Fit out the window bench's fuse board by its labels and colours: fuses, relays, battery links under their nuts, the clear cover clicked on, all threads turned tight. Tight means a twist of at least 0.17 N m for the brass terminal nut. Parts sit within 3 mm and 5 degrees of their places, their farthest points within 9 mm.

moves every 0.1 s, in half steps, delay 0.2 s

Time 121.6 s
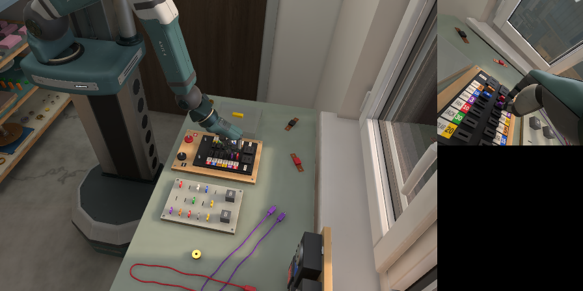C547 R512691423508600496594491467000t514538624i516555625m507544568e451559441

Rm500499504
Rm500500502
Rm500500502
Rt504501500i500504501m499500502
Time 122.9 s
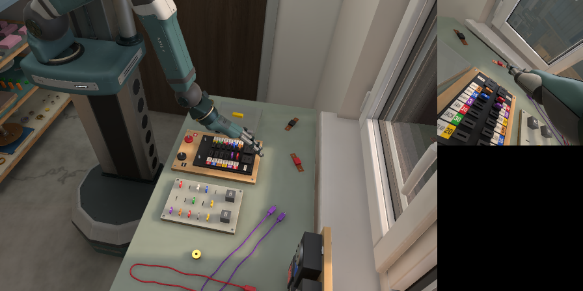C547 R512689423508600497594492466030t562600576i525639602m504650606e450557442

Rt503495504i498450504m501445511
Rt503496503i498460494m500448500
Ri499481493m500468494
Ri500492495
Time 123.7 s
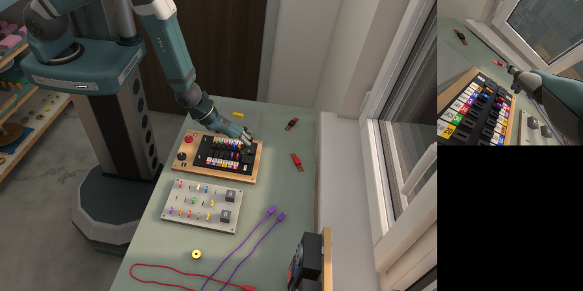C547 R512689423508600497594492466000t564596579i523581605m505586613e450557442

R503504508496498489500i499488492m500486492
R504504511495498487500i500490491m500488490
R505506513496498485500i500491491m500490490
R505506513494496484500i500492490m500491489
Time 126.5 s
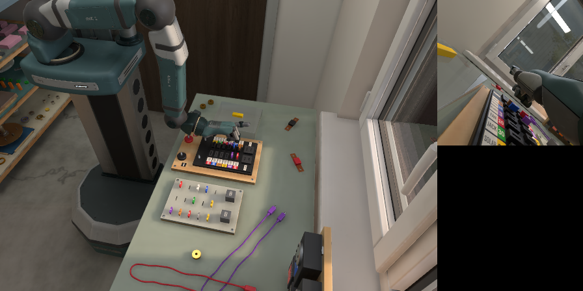C547 R519698435560579485576438480000t554600578i523547556m505546555e463586446

hold
R496504500
R493510501
R496514500
R500514500
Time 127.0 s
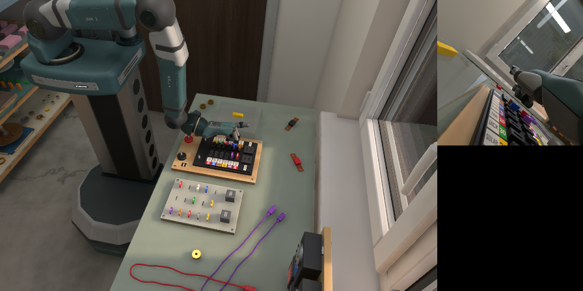C547 R519699435560579485576438480000t554600578i523547556m505546553e463587446

R500512500
R500508500
R502508501
R502512501
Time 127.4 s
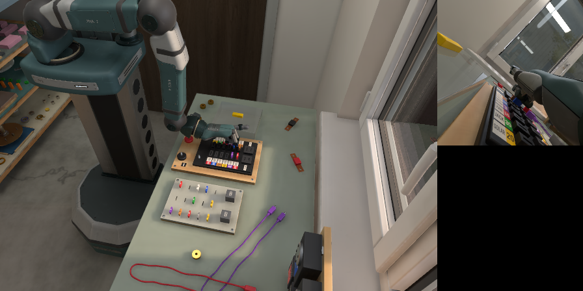C547 R519701435560578485576438480000t554600578i523547556m505546553e463589445

R502518501
R499524502
R497530501
R497534503
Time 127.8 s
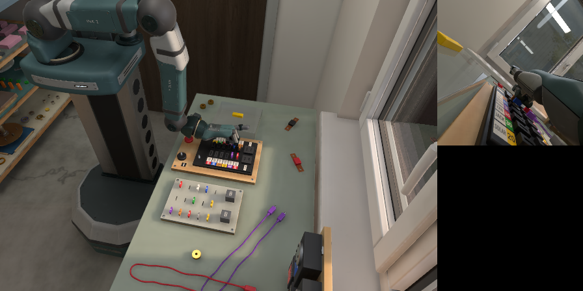C547 R519701435560578484576438481000t554600578i523547556m505546554e463590446

hold
hold
R499516502
R502504501
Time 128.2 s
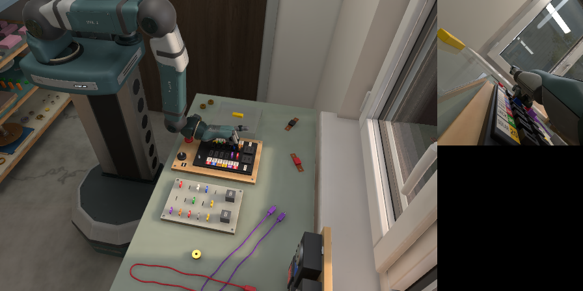C547 R519702435560578484576438481000t554600578i523547556m505546554e463591445

R503492499
R503480499
R503472499500500500500
R503474499501500507500
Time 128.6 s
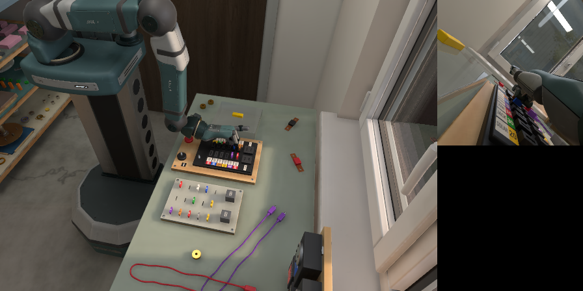C547 R519702435559579485577439480000t554600578i523547556m505546554e463589446

R503476499504500517500
R500476500507500525500
R497476501509500530500
R497478501508500532500
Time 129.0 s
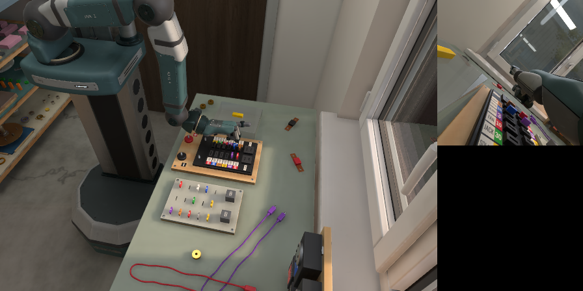C547 R520697435555582486580443480000t554600578i523547556m505546553e462581446

R495480502508500532500
R495478502508500532500
R496478500508500532500
R496478500508500532500
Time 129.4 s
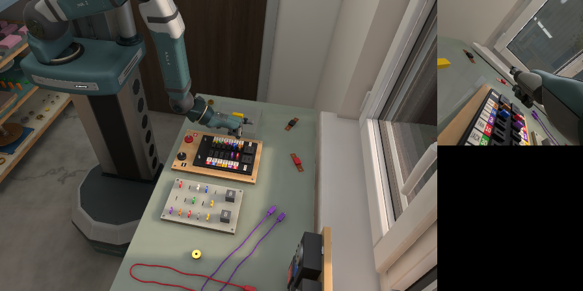C547 R518693435535593491590464477000t554600578i523547556m505546553e457567447

R496482500508500527500
R497486501506500520500
R497492501503500512500
hold
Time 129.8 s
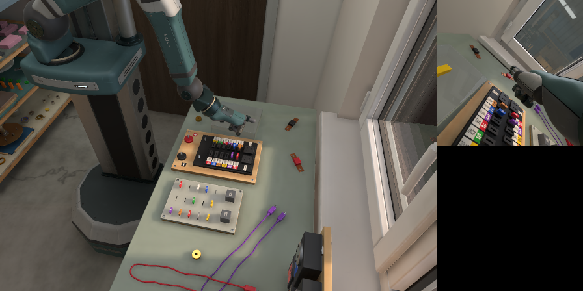C547 R516688436514599496596486475000t554600578i523547556m505546553e452557448

hold
hold
Rt503498501i501498496m500503495
Rt515484511i500485513m500501497
Rt516454531i498490545m501498503
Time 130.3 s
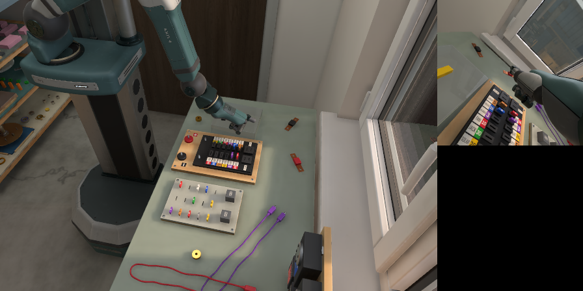C547 R516688436508600498597492475000t554600578i523547556m505546553e451556449

Rt493422543i496525569m501498516
Rt453412536i493571555m501499520
Rt445430517i495565526m500501517
Rt461460501i496541500
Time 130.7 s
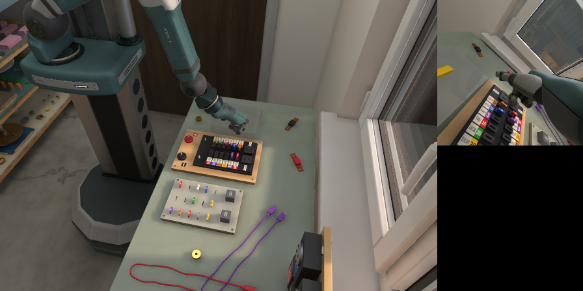C547 R516688436508600498597492475000t570559607i521535599m506543556e451556449

Rt486482496i498514496m500501504
Rt495492498i499507498m500500502
Ri500503499
hold
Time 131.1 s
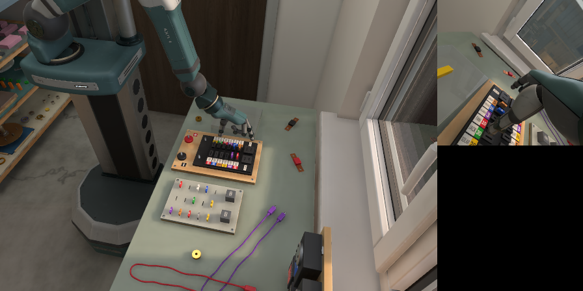C547 R516688436508600498597492475067t518491624i515602624m506544573e451556449

hold
R488498501t500512502i500483502
R472498503t500516502i500482502
R448496508t500515501i500485501
R427494512500502500500t499510500i500489500
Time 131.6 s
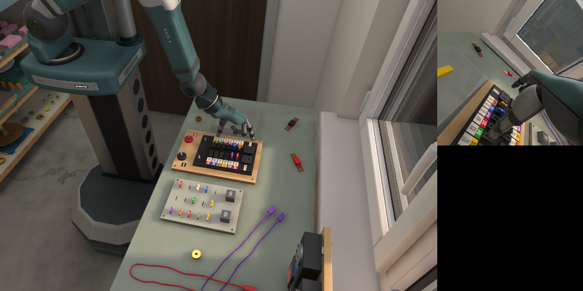C547 R515687436508600498597492475067t515490624i515602624m506543574e451555449

R413494514t499509500i500489500
R406492516500502500500t500511500i500489500
R408494514500502500500t500510500i500488500
R420494513500502500500t500508500i500488500
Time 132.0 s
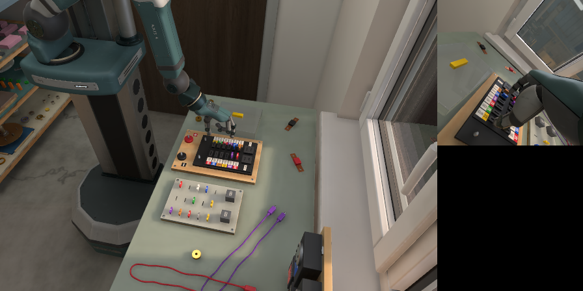C547 R501686438509600498596491474041t515507625i515582626m506543574e448551449

R441496511t500509500i500487500
R462498507t500509500i500494500
R481500503t500511500i500494500
Rt500506499
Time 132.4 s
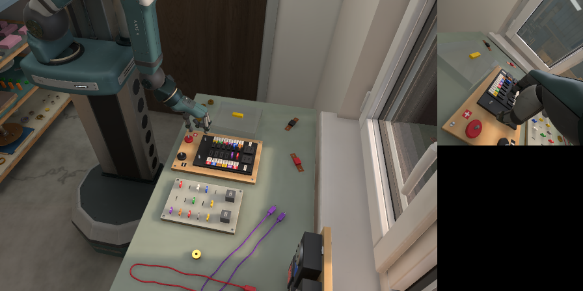C547 R484685441509600497596490473022t515518625i515567626m506543574e445547449

Rt501513497i502484496m500500499
Rt500505500i500499500m500500501
Rt501510498i502491497m500500499
Rt500500501i499507501m500500501 B506500500
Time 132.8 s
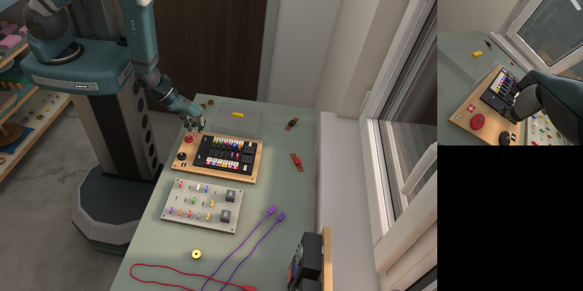C547 R482685442509600497596491473007t515529624i516559625m506543574e444547448

Ri499505501 B517500500
Rt499497501 B531500500
B542500499
B551500499
